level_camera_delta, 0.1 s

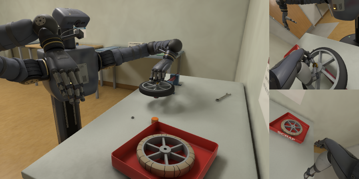R -196 212 547, 0 100 0, 66 0 -75, 96, tips 15 -12 123, 21 106 124, 4 106 125, -13 107 122, -28 104 102. L 120 314 941, -4 100 -4, 74 5 67, 7, tips 18 -31 106, 18 -61 108, 6 -45 64, -10 -42 58, -22 -41 52. Base. Camera 434, 0 35 94, 100 0 0

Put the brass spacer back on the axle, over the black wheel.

Rt500500500i500500500r500500500l500500500 L500503500500500500496t500498498i501504498m500500500r500500500l500500500 B500500500
